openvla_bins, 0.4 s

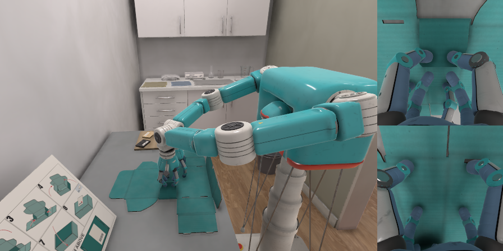R -60 209 928, 2 92 39, 75 25 -61, 90, tips 0 -52 123, 51 0 123, 0 51 123, -48 0 123. L -78 226 814, 1 90 43, -68 33 -66, 31, tips 0 22 124, 22 0 124, 0 -22 124, -21 0 123. Base. Camera 1374, -1 -92 -40

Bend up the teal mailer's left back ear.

128 128 128 128 128 128 180 128 128 128 127 128 128 128 128 128 126 128 128 128 137 140 123 128 128 62 128 128 128 129 128 128 128 128 128 128 128 128 128 128 128
